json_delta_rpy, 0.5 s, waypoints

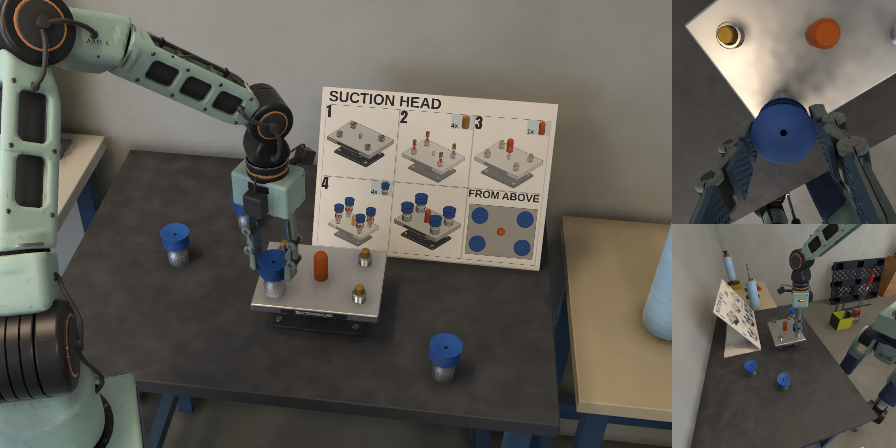R 345 -338 964, -1 0 -100, -66 -75 0, 49. Base. Camera -705 -160 1930, 74 -20 -64, -26 -97 0

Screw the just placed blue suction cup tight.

{"arm": {"position": {"x": -0.5, "y": -1.9, "z": 0.0}, "rotation": {"roll": -0.1, "pitch": -0.1, "yaw": -7.2}, "grip": 0.29}}
